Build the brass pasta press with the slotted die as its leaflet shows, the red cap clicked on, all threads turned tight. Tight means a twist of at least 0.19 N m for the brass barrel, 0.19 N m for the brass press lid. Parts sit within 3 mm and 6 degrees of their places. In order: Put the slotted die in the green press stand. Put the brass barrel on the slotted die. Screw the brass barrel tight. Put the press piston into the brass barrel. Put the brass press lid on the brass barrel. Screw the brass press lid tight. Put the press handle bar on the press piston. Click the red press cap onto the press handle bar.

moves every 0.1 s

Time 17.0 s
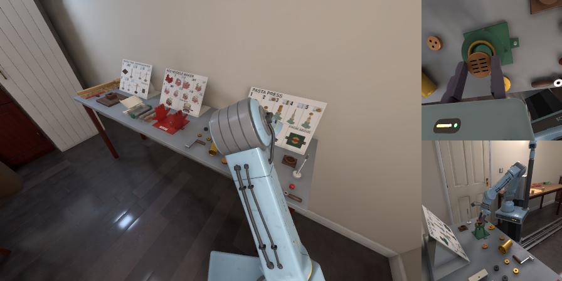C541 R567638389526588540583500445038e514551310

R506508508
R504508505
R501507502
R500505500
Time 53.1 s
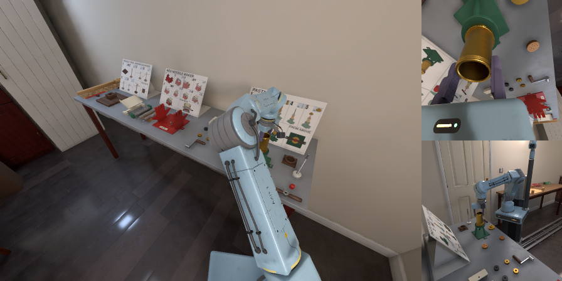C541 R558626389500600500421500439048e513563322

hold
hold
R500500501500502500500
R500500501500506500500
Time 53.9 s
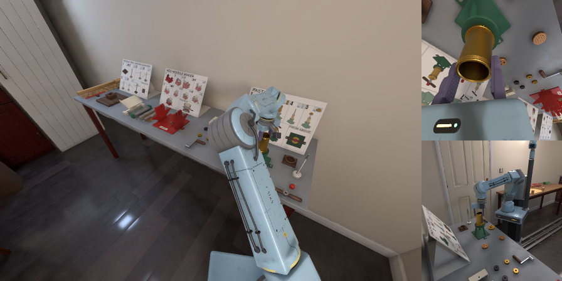C541 R558626390500600500410500456048e513563323

R500501502500512500500
R500501501
R500501501500504500500
hold
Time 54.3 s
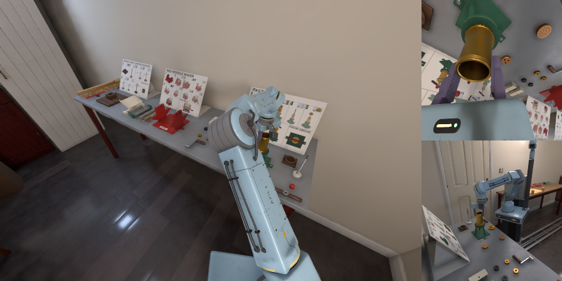C541 R558626390500600500407500464048e513564324

hold
R500501500500502500514
hold
hold
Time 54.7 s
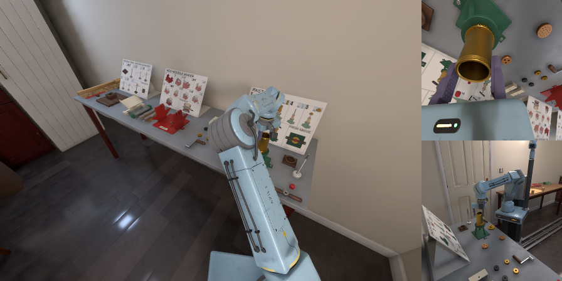C541 R558626390500600500406500465057e513564324

R501500500
hold
hold
R497500499
R495498498
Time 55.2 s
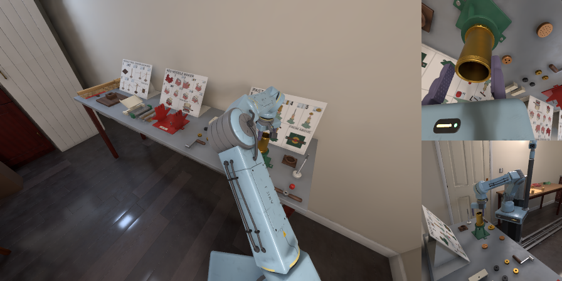C541 R557626390500600500406500466062e513564323

R495490498
R499481499
R503472497499496499500
R508468492497492499472
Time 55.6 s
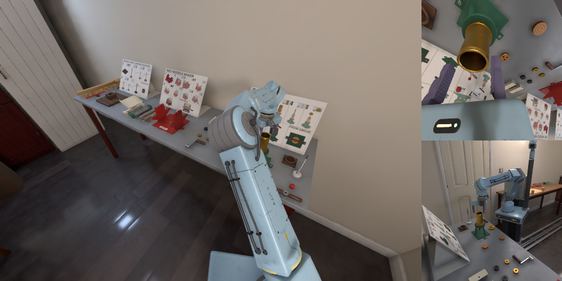C541 R557618389501600499407500464062e514561321

R515476484494484498500
R522489479492478496500
R524499478491475494500e498500499
R523503479492474493500
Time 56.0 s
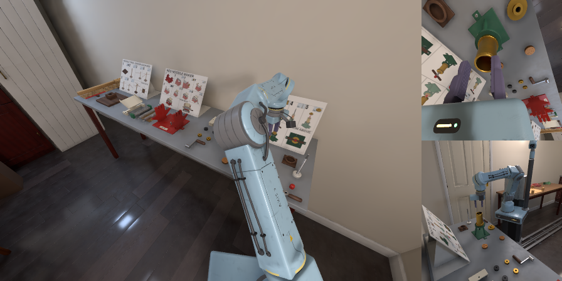C541 R565612382508599490421500438034e516557319

R521506481492474493500
R520507483493474492500
R521508484494474491500
R520508485494474490500
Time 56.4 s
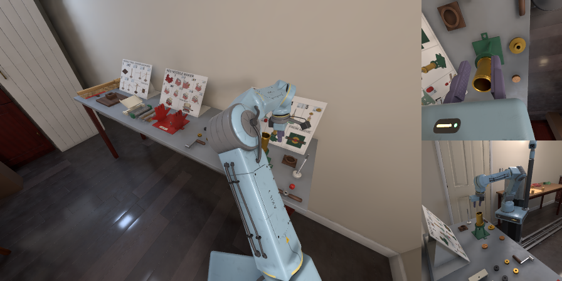C541 R574615374525596487451500413034e512558317

R520508486495474490500
R520509488497474490500
R521509488498474490500
R522510488499474489500
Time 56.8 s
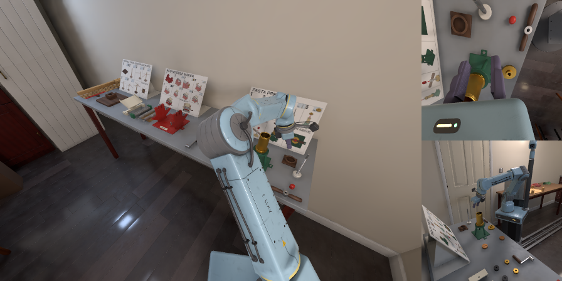C541 R583619368542590495487500401034e507558313

R522511488500474489500
R524512488501474489500
R526515489502475490500e515480485
R526518490502477491500e524479489
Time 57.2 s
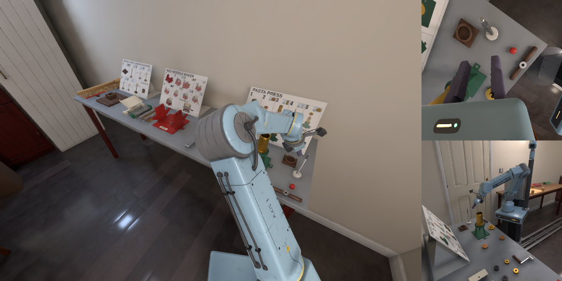C541 R594624364554583514525500403034e509552307

R523518493502484494500e523487497
R517516496502492497500e517496505
R509509499501497499500e509499505
R504503500e504499502
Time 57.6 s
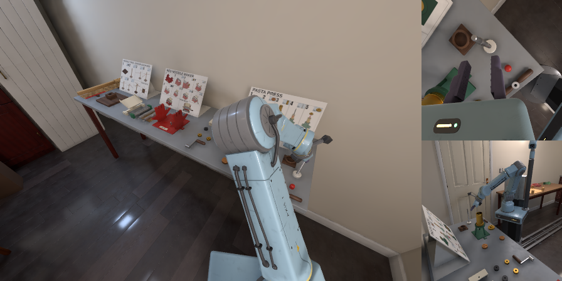C541 R602631361556579525540500408034e516549308

Re501500500
R500500500
R500500500
R502504502
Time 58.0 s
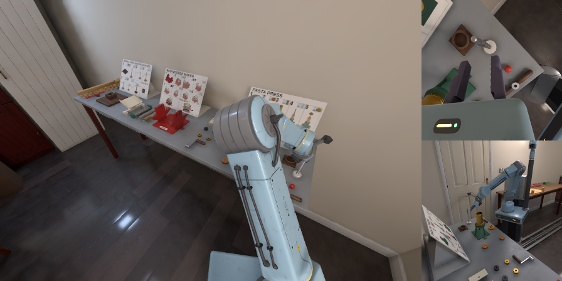C541 R602631362556579525540500409034e516549308

R505508505
R509514508
R511518510
R511518510
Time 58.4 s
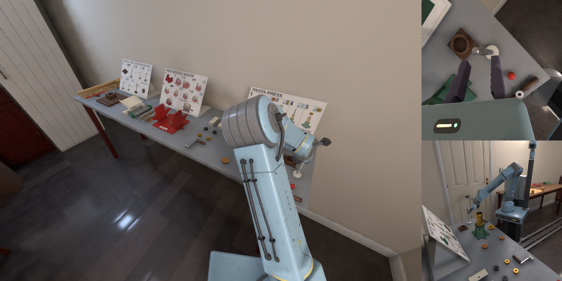C541 R606637365556579525540500408034e521551314

R510516508
R507511506
R504507504
R501503502
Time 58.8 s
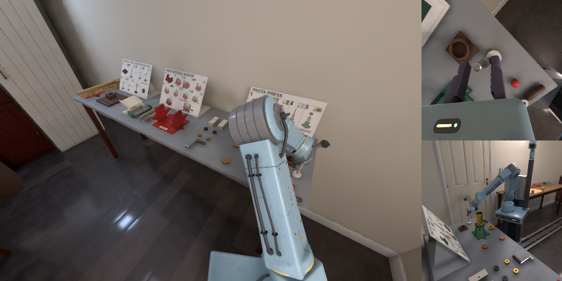C541 R608642368556579525540500408034e525553318

hold
hold
R500499500500500500466
hold
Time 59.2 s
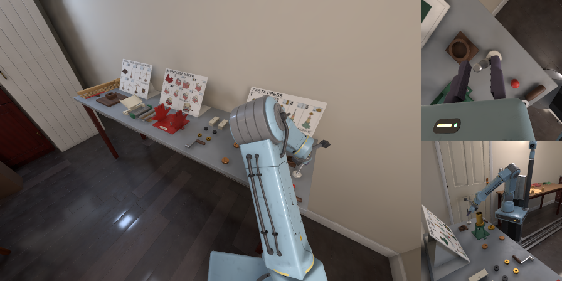C541 R608641368556579525540500408031e525553318

R500500501
hold
hold
hold
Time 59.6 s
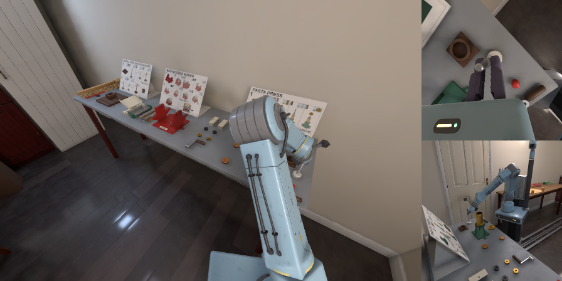C541 R608642368556579525540500409010e525554318

hold
hold
R499492499
R497482499
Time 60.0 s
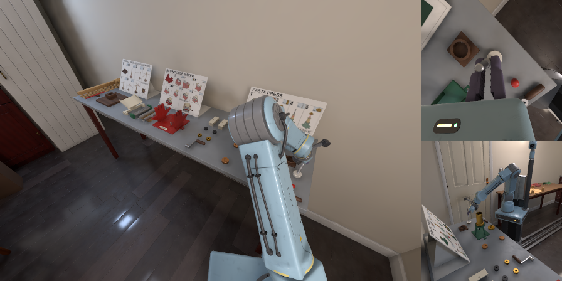C541 R608639368556579525540500408010e524553318

R489472497
R481465494500499500500
R473461493500498499500
R469461495500497499500
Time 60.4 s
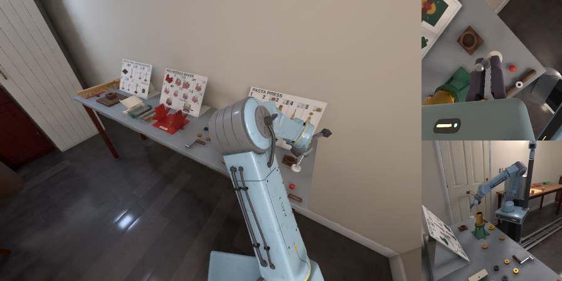C541 R599624365556579526542500409010e514550308

R466462499500496500500
R466461501500496500500
R466462505500496500500
R464464509500496500500
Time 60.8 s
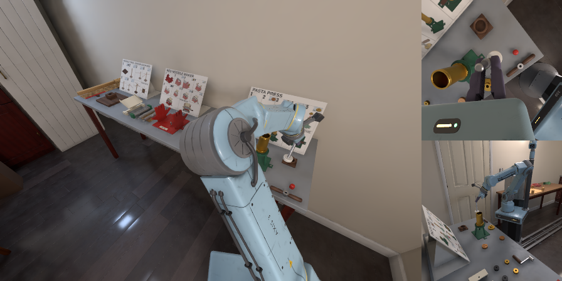C541 R584608366554579530548500412010e503548295

R464465512500496500500
R463466516500496499500
R464470520500496499500
R463475524499496500500
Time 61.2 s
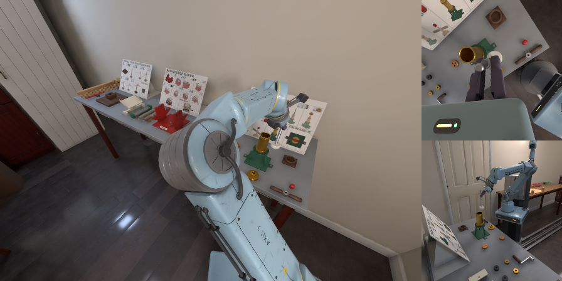C541 R568594373552579533553500416010e496549289

R463484526500497500500e493507505
R465494527e492510509
R473503521500499500500
R483509513
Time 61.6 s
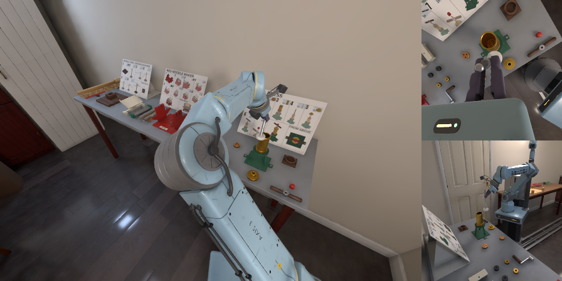C541 R555592383552579534555500417010e492553292

R492507506
hold
R500500500
hold
R501500500
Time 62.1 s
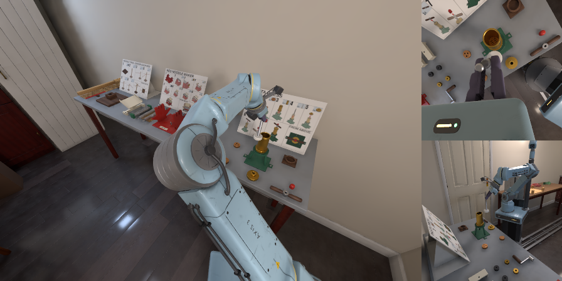C541 R553594384551579534556500417010e491555294

R505500503
R511500507
R517499511
R521499514
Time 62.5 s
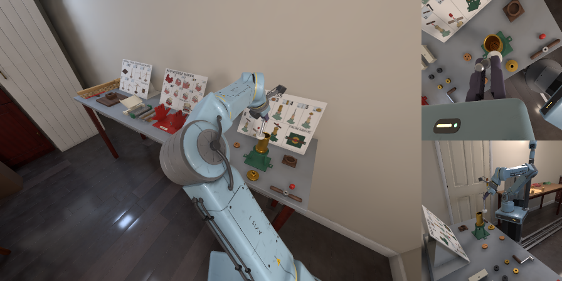C541 R558594387551579534555500417010e494555297

R520501513
R517502511
R510505507
R503509503
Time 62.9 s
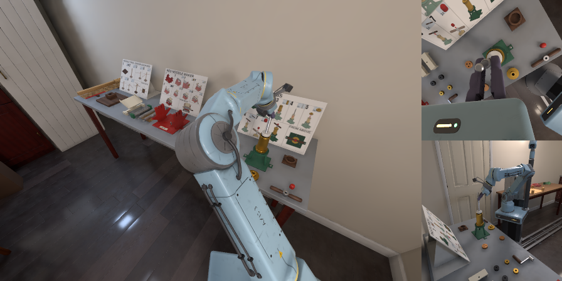C541 R565595391551579534555500417010e498556303

R499515500
R500521499
R501528500
R500532500
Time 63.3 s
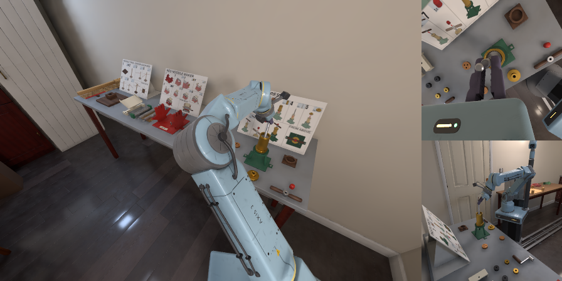C541 R565604392551579534555500417010e496558305

R499530500
R500524499
R500516499
R500509500
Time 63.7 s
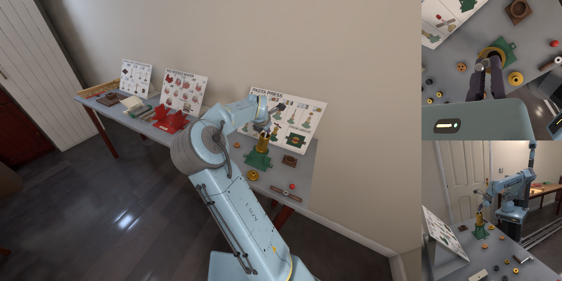C541 R565615391551579534555500417010e494562307

hold
hold
hold
R500500500500500500518
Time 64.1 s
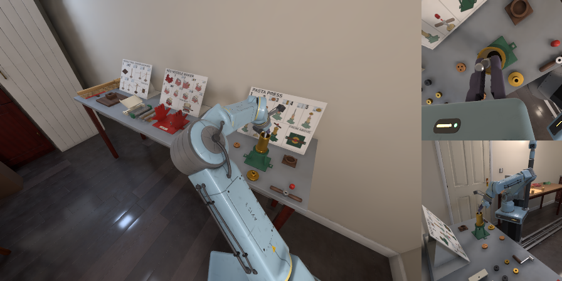C541 R565616392551579534555500417010e494562308

hold
hold
hold
hold
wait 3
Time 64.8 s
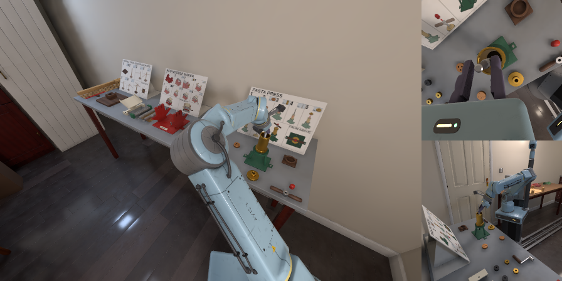C541 R565616392551579534555500417028e494562308

R502500496e503495496
R503499493
R501491493
R496483495
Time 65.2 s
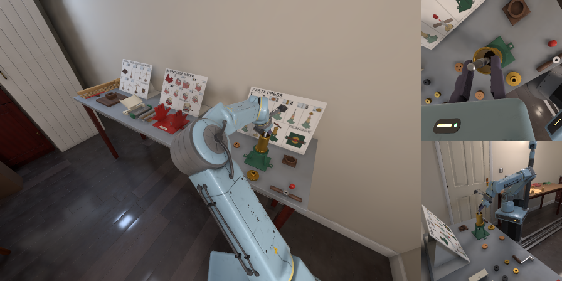C541 R565614389551579534556500417028e495560305

R493477494
R492478491500499500500
R492497486500494501500
R494520480499489502500
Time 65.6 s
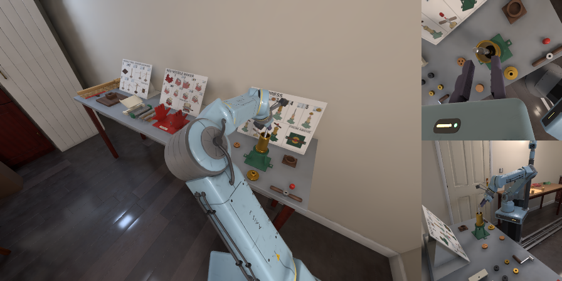C541 R562607385549579536559500419028e494555299

R498533479498482502500
R499537482497476502540
R500535485497475503540
R499532488497476503540
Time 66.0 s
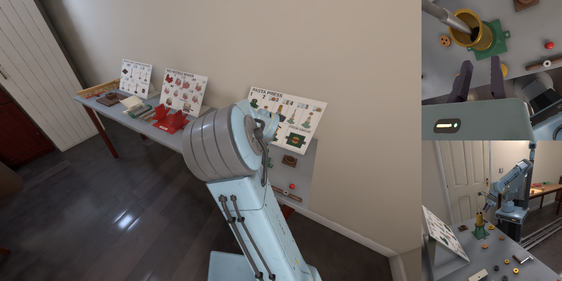C541 R562622377534582546581500441036e508543291

R499525490498479502536
R499519493498482501500
R499517494498485501500e537490503
R500517495498486501500e534493504
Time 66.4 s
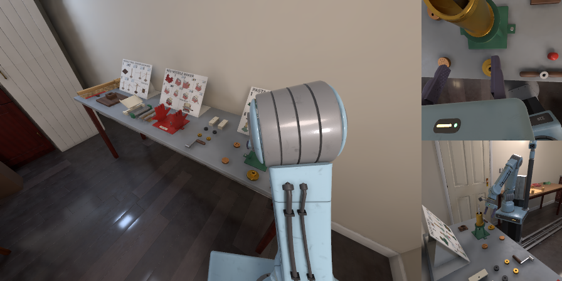C541 R561632374519584551594500466072e528536291

R499515495498488501500e531495504
R500512496499491501500e527497503
R499511496499492501500e524498503
R499511497499492500500e525499503
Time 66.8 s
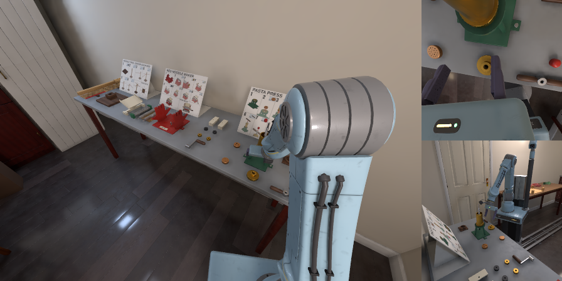C541 R561638372511585551598500480072e540534293

R499511496499492500500e528500504
R499512496498492500500e529501504
R499511497499492501500e529502504
R499512497499493501500e530503504
